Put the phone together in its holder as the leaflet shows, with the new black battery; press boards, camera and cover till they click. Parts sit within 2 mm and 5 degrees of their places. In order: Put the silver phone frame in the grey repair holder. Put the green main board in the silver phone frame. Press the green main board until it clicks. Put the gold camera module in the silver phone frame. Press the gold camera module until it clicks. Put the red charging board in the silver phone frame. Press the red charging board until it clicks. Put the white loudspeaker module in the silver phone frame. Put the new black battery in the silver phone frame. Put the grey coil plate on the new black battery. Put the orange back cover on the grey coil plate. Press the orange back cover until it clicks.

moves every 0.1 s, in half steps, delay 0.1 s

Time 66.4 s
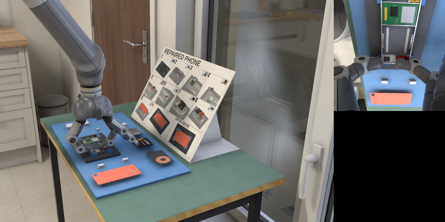C521 R445633505501600501589499547023t500476658i530617664m500521661r470620661e384487489

R500492500r500504497
Ri500503497
hold
Ri500503497
hold
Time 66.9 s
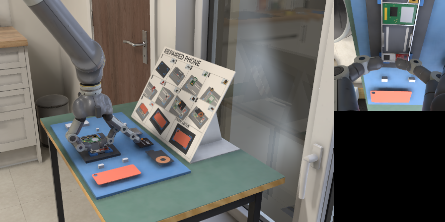C521 R445631505500600501589499547022t500476658i530622660m500521660r470625657e383486488

R503498503501506498500t500492500m500509500
R511492506501514498500t500487502i500504496m500514502
R522490511500528500500t500487501
R534490518500544500500
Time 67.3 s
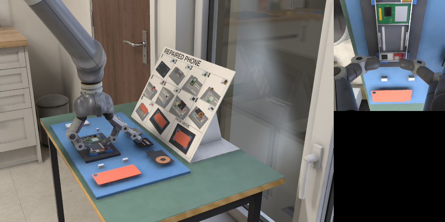C521 R446631506501600501591498542033t500471658i530622660m500527660r470625657e383486489

R546492523500558500500i500503497
R554492529500566500500
R558494530500572500500i500503497
R558498530498574499500
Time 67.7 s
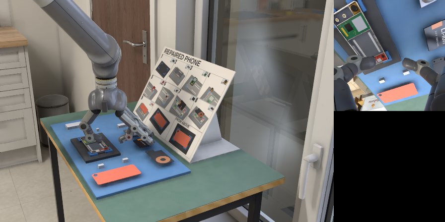C521 R456628511501600501600499501049t500463659i530621660m500535662r470625657e384492496

R558500530500572497500
R560502531500572497500i500503497
R557504529500570497500
R554508526498564499500
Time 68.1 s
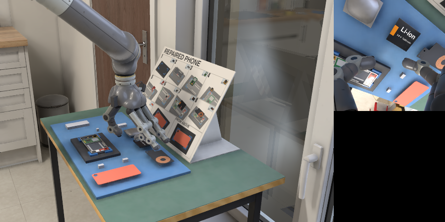C521 R471628518501600499581498441049t500462659i530620661m500535662r470625657e387504505

R543508523498554499500i500503497
R534510515500542497500
R524508512501528498500i500503497
R515506507501516498500i500503497
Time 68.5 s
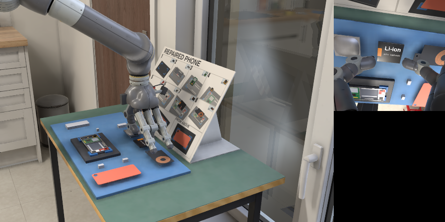C521 R479630522501600498555497417049t500462659i530619662m500535662r470625657e391517509

R509504502501508498500i500503497
Ri500503497
R500500500
hold
hold
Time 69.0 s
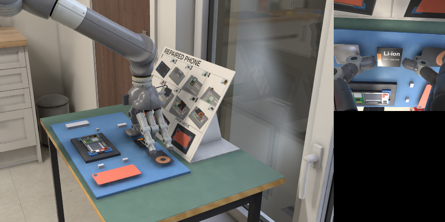C521 R481631523501600498548498412049t500462659i530616664m500535662r470625657e392520509

R501506498500502500500
R501512498
R503514500i500506495
R503512500
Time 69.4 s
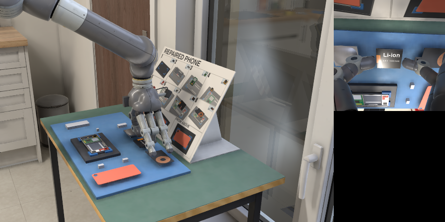C521 R481633523501600498547498412049t500462659i530616665m500535662r470625657e392521509

R500510500
R500506500i500505496
R500502500i500505496
Ri500505496
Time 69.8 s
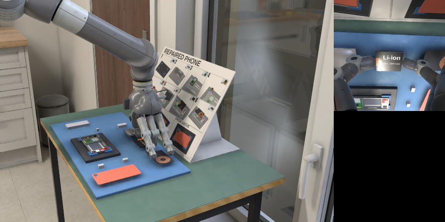C521 R481635523501600498547498412049t500462659i530619662m500535662r470625657e393523509

Ri500504496
Ri500503497
Rt500504499m500497498
Rt500505499m500496498
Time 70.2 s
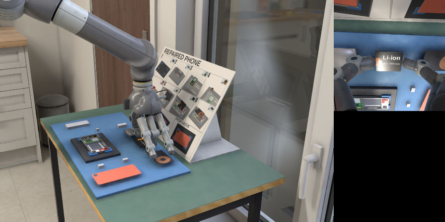C521 R481635523501600498547498412049t500462659i530624658m500535662r470625657e393523509

hold
Rm500495499
Rt500499500i500499501m500497499
Ri500495504r500497503
Ri500493506r500496504
R500498500t500501499i500492506r500495504
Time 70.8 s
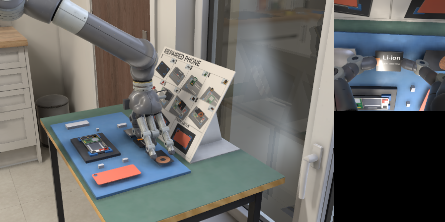C521 R481635523501600498547498412045t500464659i530622659m500532660r470623658e393523509

R500494500i500493505r500496503
R500488500
R500486500i500497502r500501499
R500488500
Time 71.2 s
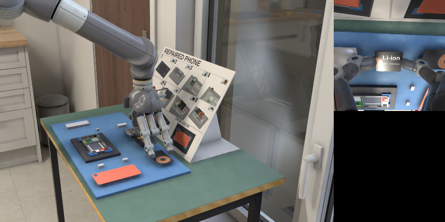C521 R482633523501600498547498412045t500464658i530614665m500532660r470614666e392522509

R498492499
hold
R500498500
hold
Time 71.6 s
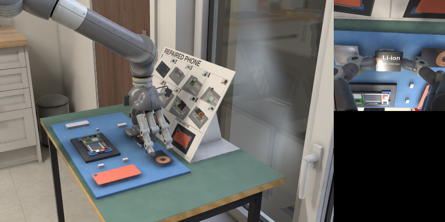C521 R481632523501600498547498412045t500464658i530613665m500532660r470614666e392521509

hold
R487494497
R471488494
R451484490
R433488486
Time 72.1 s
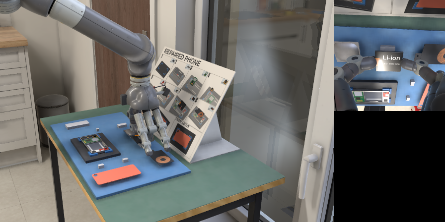C521 R479630523501600498547498412045t500464658i530613665m500532660r470614666e390517509

R419492482
R407496480
R410502480
R422506482
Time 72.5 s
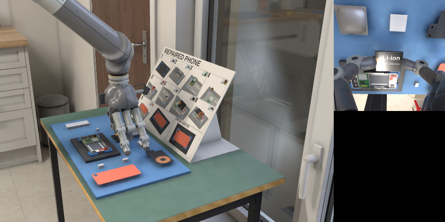C521 R461629519502600499547498412045t500464658i530613665m500532660r470614666e381501512

R439510486
R454510490
R468510494500500503500
R483508496
